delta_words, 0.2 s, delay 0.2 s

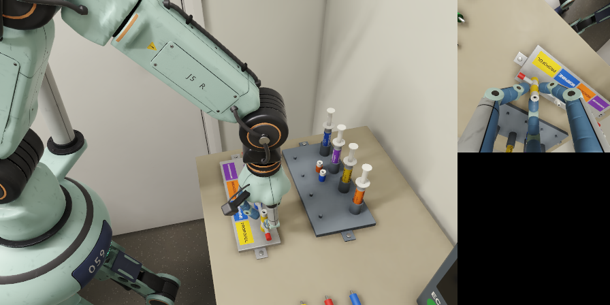R 22 588 410, 0 100 1, -27 -1 96, 20, tips 0 -17 147, 16 9 147, -16 9 146. Base. Camera 650, -6 70 71, 100 9 0

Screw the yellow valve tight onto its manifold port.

R cw 10 close 20t500510499i496498500m508496500
